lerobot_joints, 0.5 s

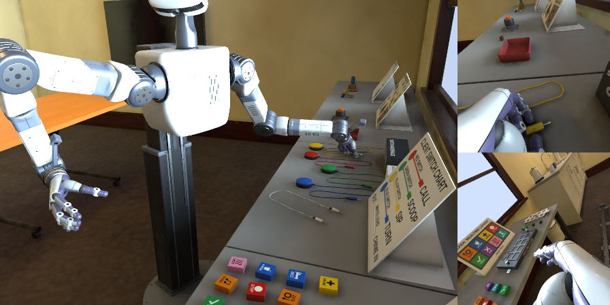R joints -24 111 -88 128 95 98 67, 208 -467 195, 81 50 -31, 52 -86 -5, 96, tips 15 -12 123, 21 106 124, 4 106 125, -13 107 122, -28 104 102. L joints -12 37 30 81 -6 -72 117, 322 757 -4, 39 32 -87, 63 -78 0, 9, tips 18 -29 106, 18 -64 107, 6 -43 74, -10 -40 66, -21 -39 60. Torso joints 701. Base. Camera 1021 -786 620, -66 66 -35, 71 70 -3
{"right_j1.pos": -24.0, "right_j2.pos": 111.1, "right_j3.pos": -88.4, "right_j4.pos": 127.7, "right_j5.pos": 95.1, "right_j6.pos": 97.9, "right_j7.pos": 67.0, "right_grip.pos": 100, "right_thumb_x.pos": 14.9, "right_thumb_y.pos": -12.0, "right_thumb_z.pos": 123.1, "right_index_x.pos": 21.1, "right_index_y.pos": 105.6, "right_index_z.pos": 124.2, "right_middle_x.pos": 3.9, "right_middle_y.pos": 106.3, "right_middle_z.pos": 125.3, "right_ring_x.pos": -12.5, "right_ring_y.pos": 106.7, "right_ring_z.pos": 121.6, "right_little_x.pos": -28.1, "right_little_y.pos": 104.4, "right_little_z.pos": 102.2, "left_j1.pos": -12.3, "left_j2.pos": 36.9, "left_j3.pos": 30.4, "left_j4.pos": 81.0, "left_j5.pos": -5.9, "left_j6.pos": -72.3, "left_j7.pos": 117.2, "left_grip.pos": 10, "left_thumb_x.pos": 17.8, "left_thumb_y.pos": -29.4, "left_thumb_z.pos": 106.1, "left_index_x.pos": 17.8, "left_index_y.pos": -64.4, "left_index_z.pos": 107.3, "left_middle_x.pos": 6.4, "left_middle_y.pos": -43.4, "left_middle_z.pos": 74.2, "left_ring_x.pos": -10.0, "left_ring_y.pos": -40.0, "left_ring_z.pos": 66.3, "left_little_x.pos": -20.8, "left_little_y.pos": -39.2, "left_little_z.pos": 59.8, "t1.pos": 700.5, "forward.pos": 0.0, "left.pos": 0.0, "turn_left.pos": 0.0}

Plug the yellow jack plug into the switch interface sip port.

{"right_j1.pos": -24.0, "right_j2.pos": 111.2, "right_j3.pos": -88.4, "right_j4.pos": 127.7, "right_j5.pos": 95.1, "right_j6.pos": 97.9, "right_j7.pos": 66.9, "right_grip.pos": 100, "right_thumb_x.pos": 14.9, "right_thumb_y.pos": -12.0, "right_thumb_z.pos": 123.1, "right_index_x.pos": 21.1, "right_index_y.pos": 105.6, "right_index_z.pos": 124.2, "right_middle_x.pos": 3.9, "right_middle_y.pos": 106.3, "right_middle_z.pos": 125.3, "right_ring_x.pos": -12.6, "right_ring_y.pos": 106.7, "right_ring_z.pos": 121.6, "right_little_x.pos": -28.1, "right_little_y.pos": 104.3, "right_little_z.pos": 102.2, "left_j1.pos": -12.3, "left_j2.pos": 36.9, "left_j3.pos": 30.3, "left_j4.pos": 80.9, "left_j5.pos": -6.0, "left_j6.pos": -72.2, "left_j7.pos": 117.2, "left_grip.pos": 1, "left_thumb_x.pos": 17.8, "left_thumb_y.pos": -34.4, "left_thumb_z.pos": 106.2, "left_index_x.pos": 18.9, "left_index_y.pos": -56.9, "left_index_z.pos": 107.6, "left_middle_x.pos": 6.3, "left_middle_y.pos": -43.4, "left_middle_z.pos": 74.3, "left_ring_x.pos": -10.1, "left_ring_y.pos": -40.0, "left_ring_z.pos": 65.9, "left_little_x.pos": -21.2, "left_little_y.pos": -38.9, "left_little_z.pos": 59.4, "t1.pos": 700.6, "forward.pos": 0.1, "left.pos": 0.0, "turn_left.pos": 0.0}
